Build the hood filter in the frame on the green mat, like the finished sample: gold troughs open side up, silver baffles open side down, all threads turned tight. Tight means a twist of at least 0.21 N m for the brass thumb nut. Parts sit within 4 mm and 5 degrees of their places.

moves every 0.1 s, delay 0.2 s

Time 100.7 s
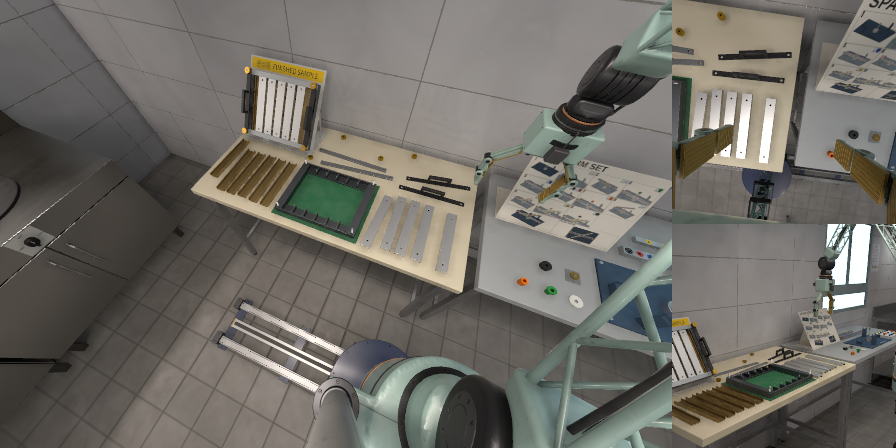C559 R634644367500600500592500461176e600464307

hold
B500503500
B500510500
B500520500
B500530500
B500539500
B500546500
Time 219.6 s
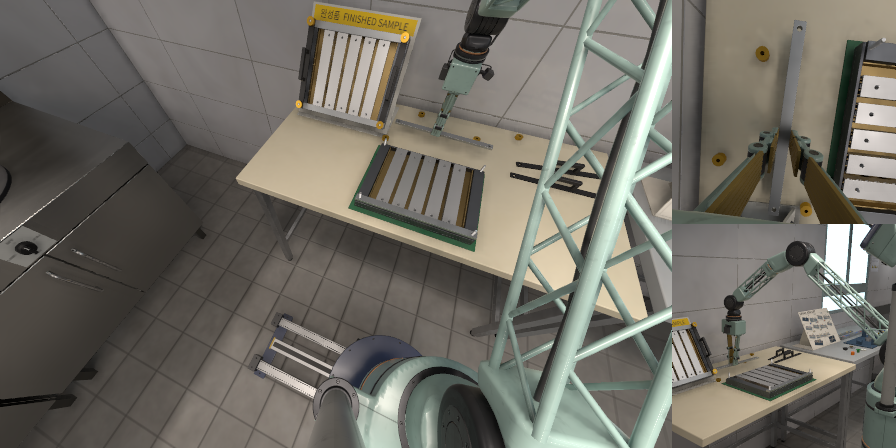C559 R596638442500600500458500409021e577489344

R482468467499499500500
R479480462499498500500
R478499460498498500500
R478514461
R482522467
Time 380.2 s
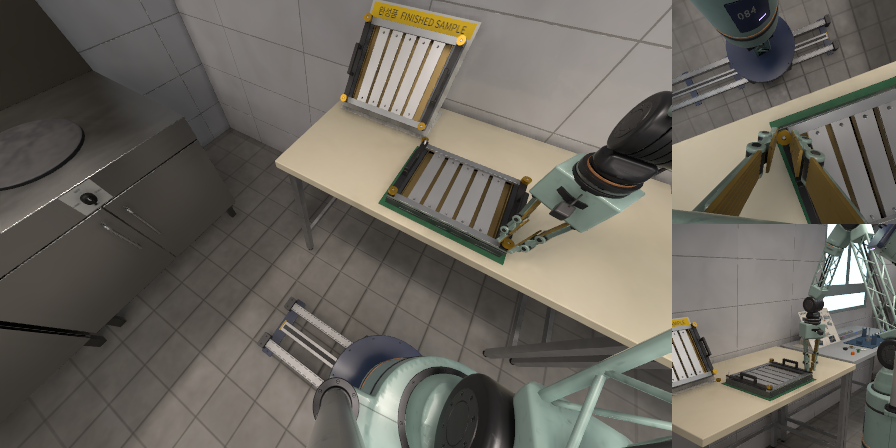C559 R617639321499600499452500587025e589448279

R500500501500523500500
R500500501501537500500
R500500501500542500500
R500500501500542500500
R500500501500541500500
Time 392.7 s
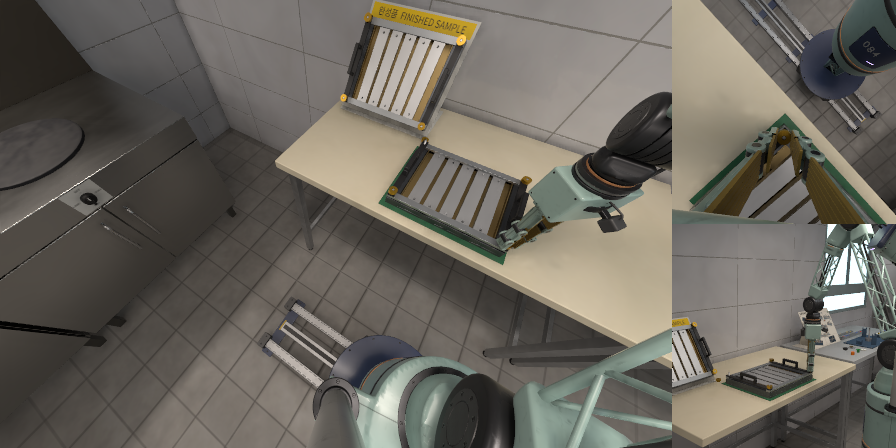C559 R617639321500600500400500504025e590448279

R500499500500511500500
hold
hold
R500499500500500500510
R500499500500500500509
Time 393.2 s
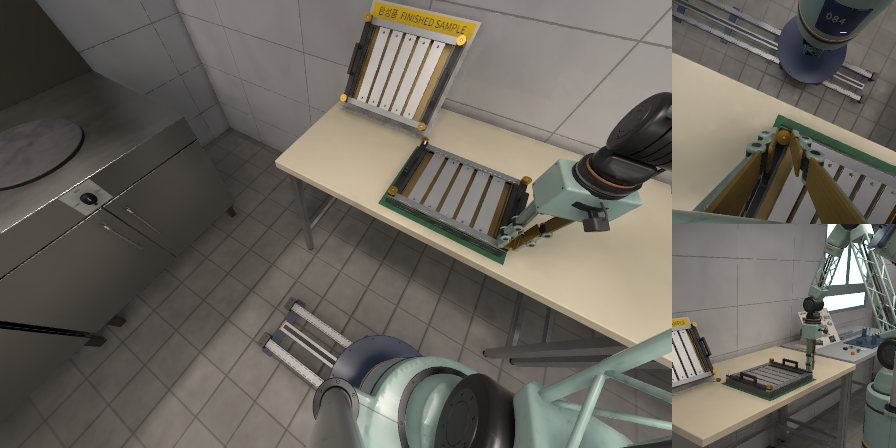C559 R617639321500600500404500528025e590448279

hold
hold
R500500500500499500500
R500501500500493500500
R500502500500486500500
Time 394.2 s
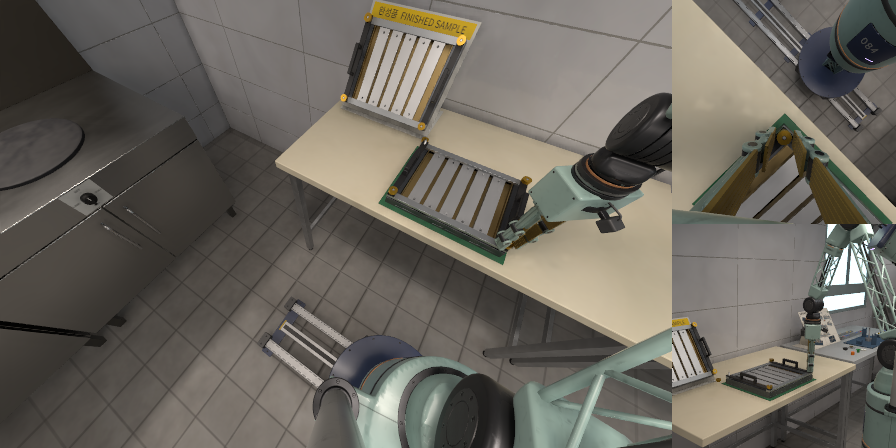C559 R617640321500600500403500476035e590448280

R500500500500460500500
R500500500500460500500
R500500500500460500500
R500500500500461500500
R500500500500461500500
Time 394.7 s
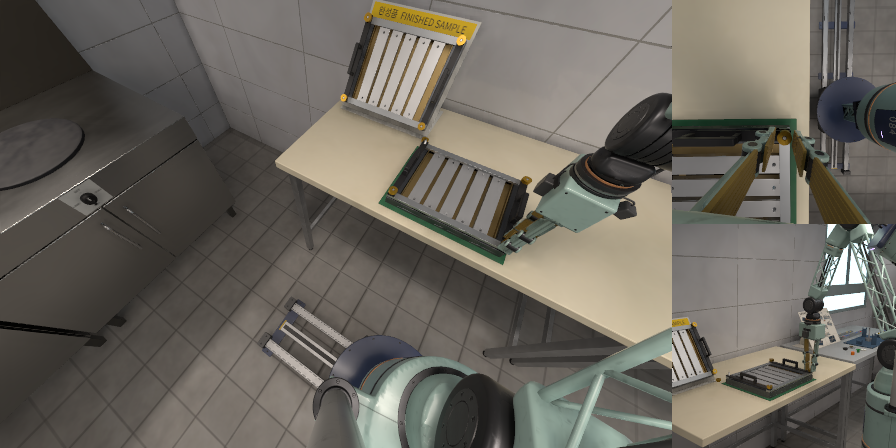C559 R617640321500600500446500416035e590448280

R500500500500460500500
R500500500500460500500
R500500500500460500500
R500500500500461500500
R500500500500461500500
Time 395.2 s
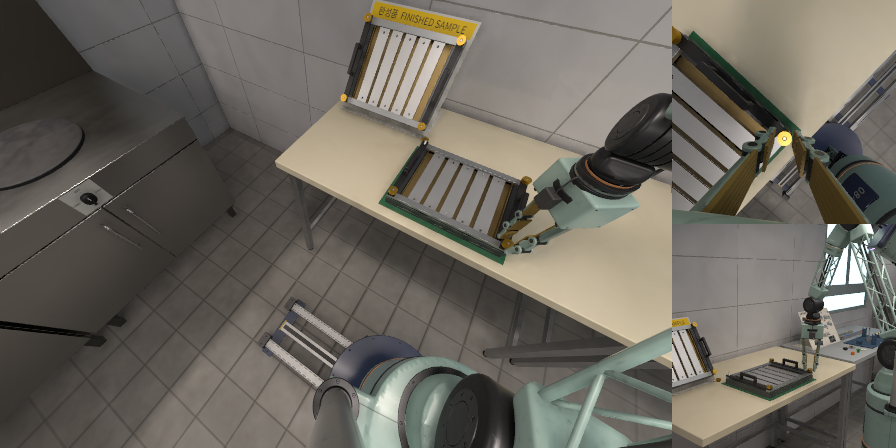C559 R617640321500600500519500402035e590448280

R500500500500460500500
R500500500500460500500
R500500500500461500500
R500500500500461500500
R500500500500460500500
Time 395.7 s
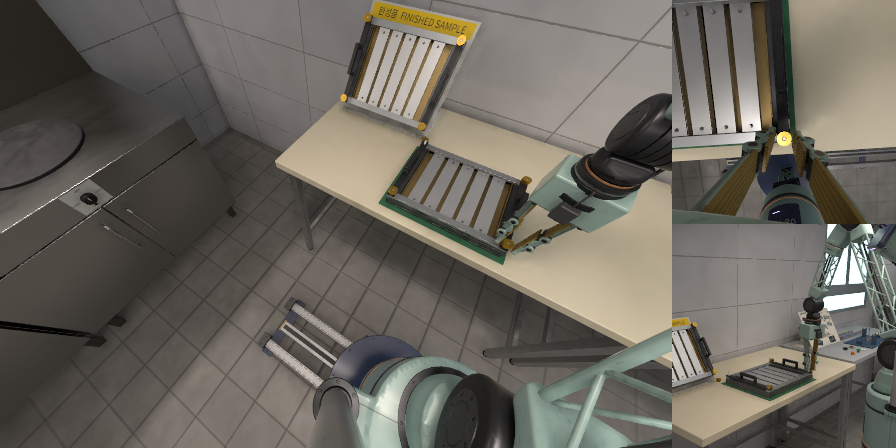C559 R617640321500600500581500441035e590448280

R500500500500460500500
R500500500500460500500
R500500500500461500500
R500500500500461500500
R500500500500462500500
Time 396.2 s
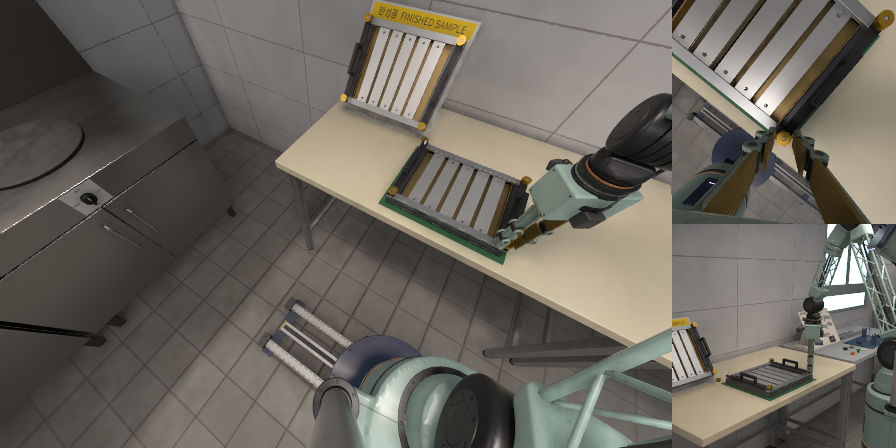C559 R617640321500600500599500513035e590448280

R500500500500475500500
hold
hold
R500500499500501500482
hold
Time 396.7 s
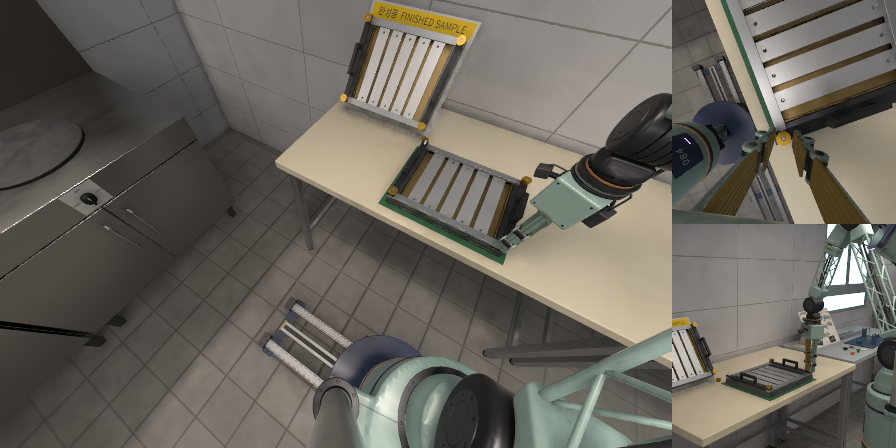C559 R617640321500600500588500548035e590448280

R500500500
hold
R500500501500502500500
R500500501500515500500
R500500501500531500500
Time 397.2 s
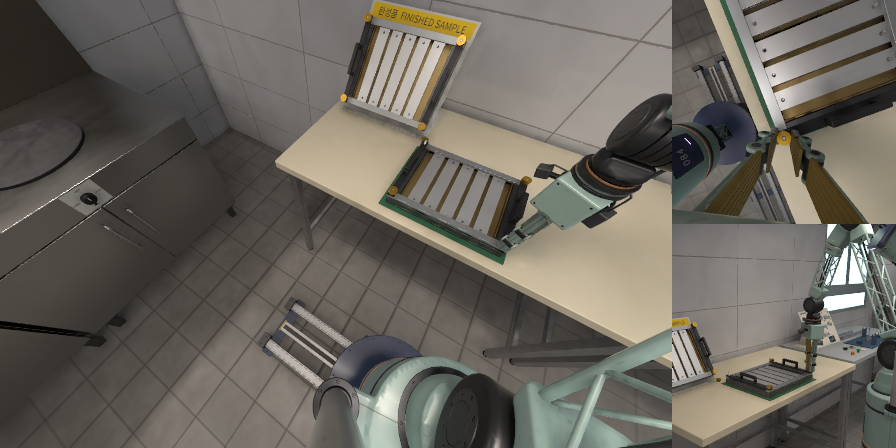C559 R617640321500600500588500547025e590448280

R500500501500539500500
R500500501500541500500
R500499501500542500500
R500499501500542500500
R500499501500541500500
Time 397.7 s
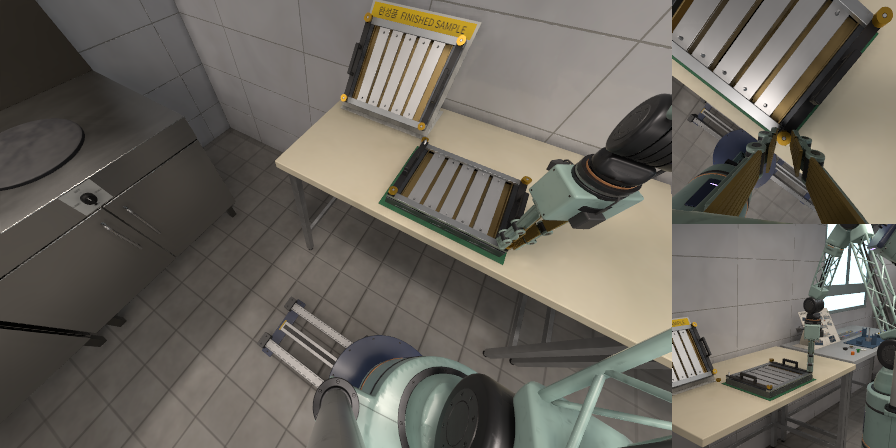C559 R617640321500600500598500480025e590448280

R500499501500541500500
R500499501500541500500
R500499501500541500500
R500499501500541500500
R500499501500541500500
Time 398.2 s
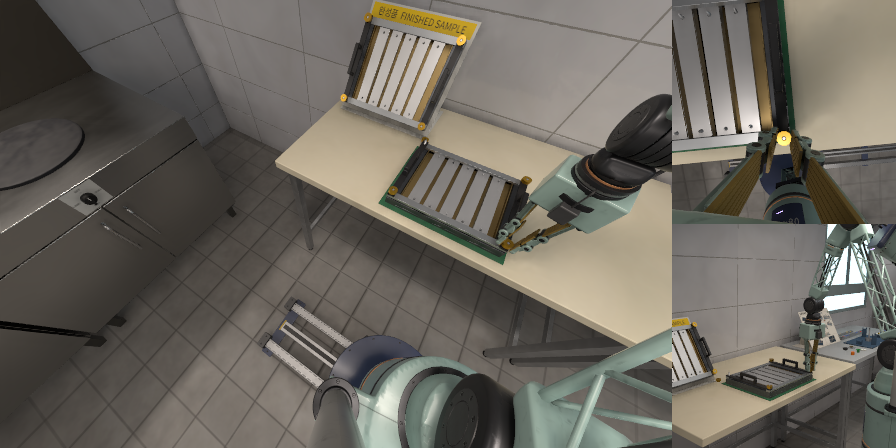C559 R617640321500600500557500418025e590448280

R500499501500542500500
R500499501500542500500
R500499501500541500500
R500499501500541500500
R500499501500541500500
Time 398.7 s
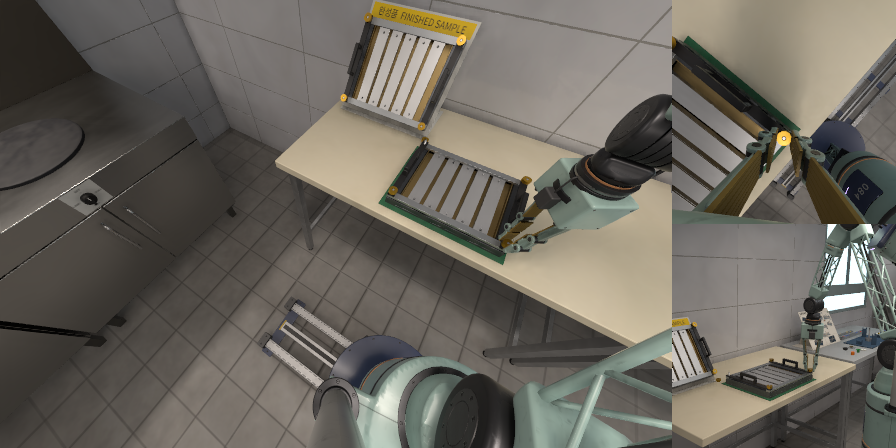C559 R617640321500600500483500401025e590448280

R500499501500541500500
R500499501500541500500
R500499501500540500500
R500499501500533500500
R500499501500525500500
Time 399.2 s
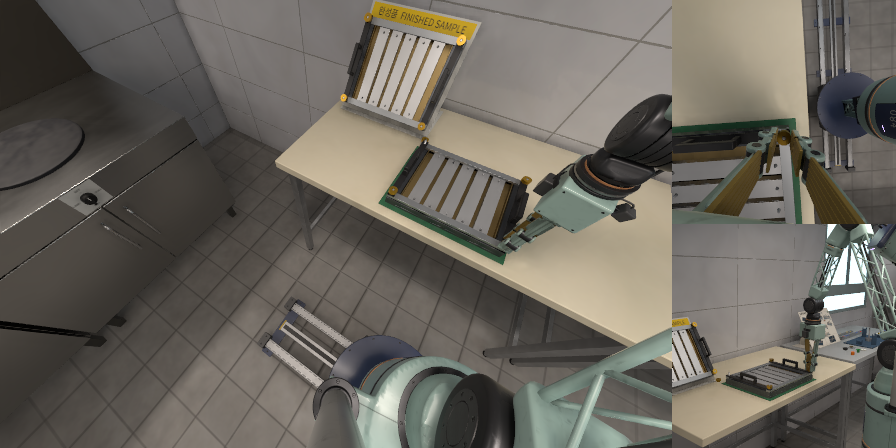C559 R617640321500600500420500440025e590448280

R500499501500522500500
R500499501500521500500
R500499501500520500500
R500499501500520500500
R500499501500521500500
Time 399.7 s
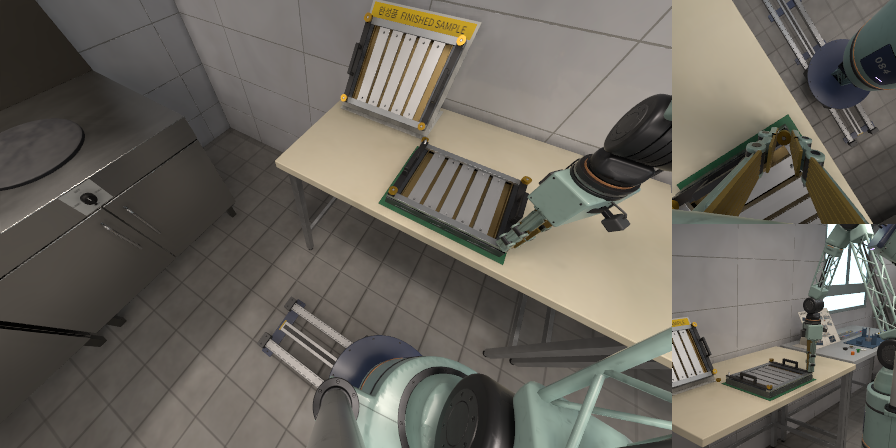C559 R617640321500600500402500478025e590448280

R500499501500521500500
R500499500500516500500
R500500500500498500500
hold
hold
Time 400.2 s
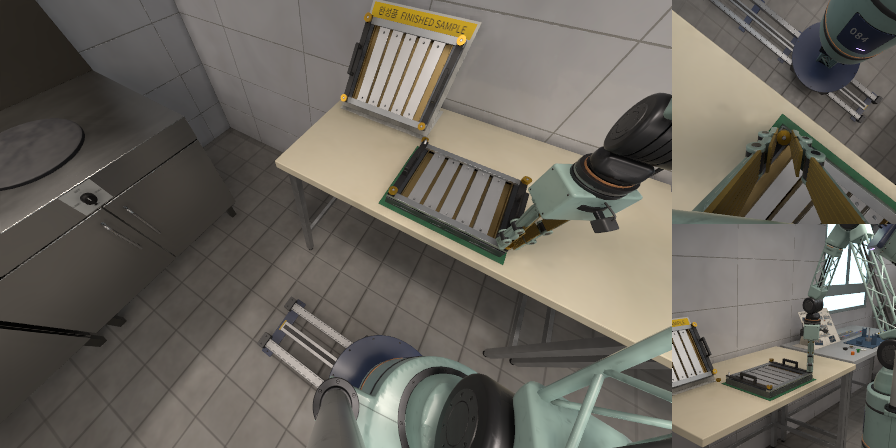C559 R617640321500600499400500501026e590448280

hold
hold
R500500500500509500500
R500500500500517500500
R500500500500514500500
R500500500500498500500
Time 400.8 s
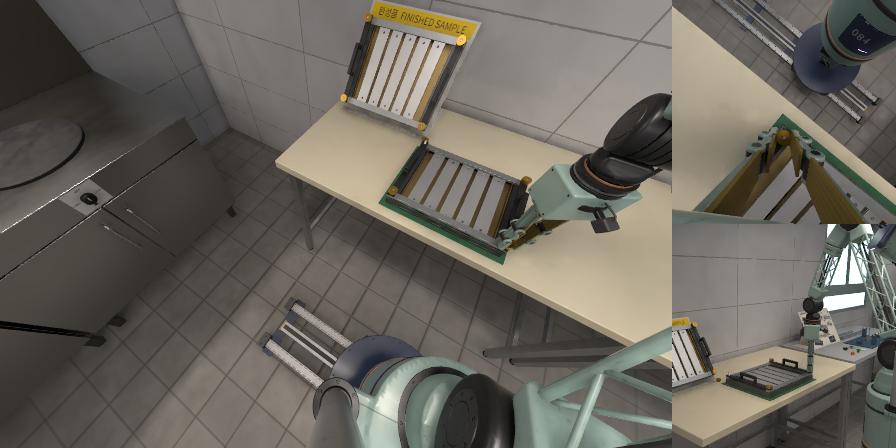C559 R617640321500600499400500510026e590448280

hold
R500500500500497500500
hold
hold
R500500500500500500510
hold
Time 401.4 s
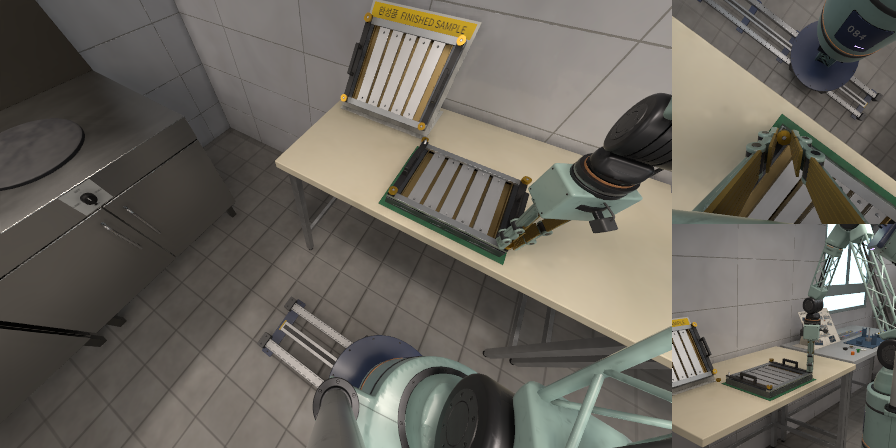C559 R617640321500600499400500507026e590448280

hold
hold
R500499500
R500490501500499500500
R499480504501497500500
R496479516501486500500
